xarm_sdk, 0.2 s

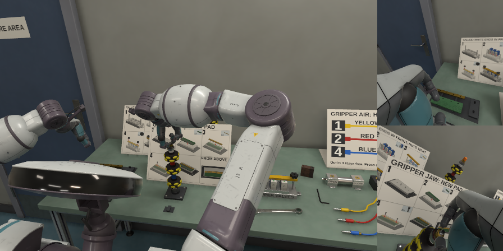R 730 7 261, 0 -2 -100, 91 -40 0, 11, tips 24 36 133, 26 80 135, 9 54 93. L 671 373 279, 24 -27 -93, -75 -66 0, 15, tips 24 -33 133, 26 -83 136, 9 -54 93. Base. Camera -213 -333 798, 88 24 -41, 23 -97 -6
right.set_servo_cartesian([729.6, 7.3, 260.7, 179.8, 1.0, 66.2])
right.set_gripper_position(76)
right.move_thumb(24.1, 36.1, 133.4)
right.move_index(25.9, 80.0, 135.3)
right.move_middle(8.6, 54.3, 92.5)
left.set_servo_cartesian([670.6, 372.8, 278.7, -180.0, -21.0, -48.5])
left.set_gripper_position(106)
left.move_thumb(24.2, -33.5, 133.1)
left.move_index(25.8, -83.1, 135.5)
left.move_middle(8.8, -54.4, 92.8)
base.move(0.0, 0.0, 0.0)

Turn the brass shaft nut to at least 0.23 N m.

right.set_servo_cartesian([731.9, 6.0, 260.4, 179.5, 0.2, 88.7])
right.set_gripper_position(58)
right.move_thumb(24.1, 38.6, 133.4)
right.move_index(26.4, 77.0, 135.3)
right.move_middle(8.6, 54.4, 92.4)
left.set_servo_cartesian([670.9, 372.5, 278.5, -180.0, -20.9, -48.5])
left.set_gripper_position(111)
left.move_thumb(24.3, -32.8, 132.8)
left.move_index(25.8, -83.1, 135.6)
left.move_middle(8.8, -54.2, 92.1)
